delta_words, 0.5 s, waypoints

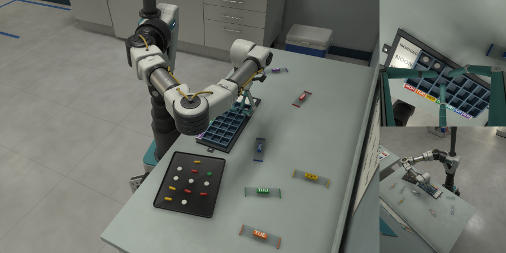R 149 868 1005, 0 100 0, -45 0 -89, 28, tips 0 -21 168, 18 10 168, -17 10 167. Base. Camera 1744, -5 68 74, 100 7 0

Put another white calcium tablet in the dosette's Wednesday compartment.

R left 137 up 10 near 147 ccw 13 open 1t500500500i500499499m499500500 B500500500
